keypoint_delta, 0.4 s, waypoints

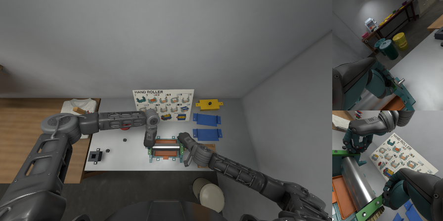R 104 754 75, -1 100 -1, -47 0 88, 16, tips 14 30 124, 24 61 125, 6 61 124, -10 43 56. L -105 756 77, 1 100 0, 16 0 99, 16, tips 15 -31 124, 24 -62 125, 6 -62 125, -10 -43 56. Base. Head 0 69. Camera 1723, 0 93 36, 100 0 0

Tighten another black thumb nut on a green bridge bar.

R497500500478501513528501489t506525491i498488496m500491497r500500500 L501501500509500475484500524t501476491i498512496m500511495r500501501 B500500500
